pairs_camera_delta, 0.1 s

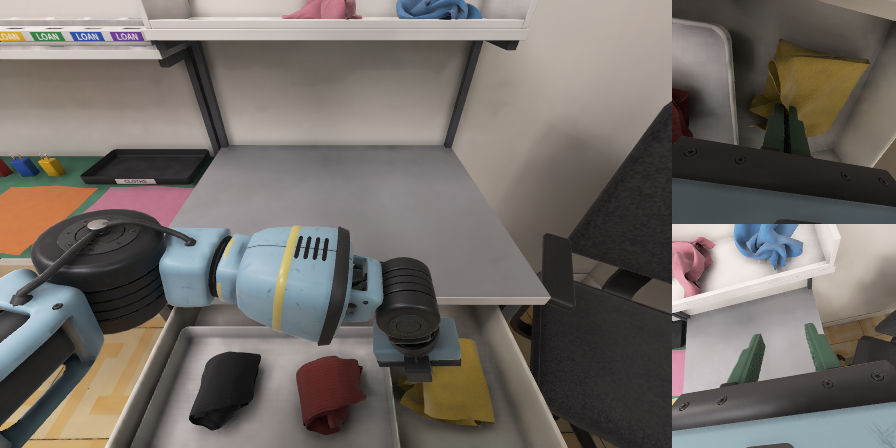R 231 -337 299, 0 5 100, 100 1 0, 50. L 139 239 448, 29 74 61, 95 -15 -27, 4. Base. Head 0 42. Camera 524, 0 -74 -67

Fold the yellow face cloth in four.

R: position x=+0 y=+0 z=+0 | L: position x=+1 y=-9 z=+10 rotation rx=+0.1 ry=+0.0 rz=+0.0 grip=+3 | base forward=-12 left=+0 turn_left=-0.1
